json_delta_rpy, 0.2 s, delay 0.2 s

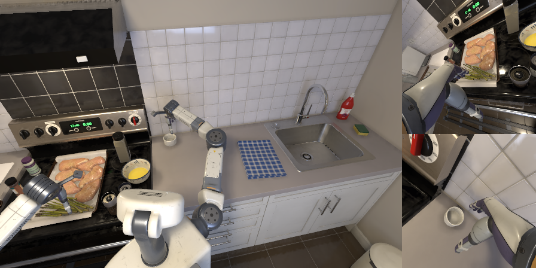R 696 -470 1090, -1 0 -100, 92 -40 -1, 96, tips 15 -12 123, 21 106 124, 4 106 125, -13 107 122, -28 104 102. L 479 166 1159, 0 0 -100, -100 0 0, 96, tips 15 12 123, 21 -106 124, 4 -106 125, -13 -107 122, -28 -104 102. Base. Camera -254 63 1878, 60 -50 -62, -65 -76 -2

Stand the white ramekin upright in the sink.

{"right": {"position": {"x": 18.2, "y": -4.4, "z": -23.5}, "rotation": {"roll": 0.1, "pitch": 0.0, "yaw": -1.2}}, "left": {"position": {"x": -1.7, "y": 11.0, "z": 1.2}}}
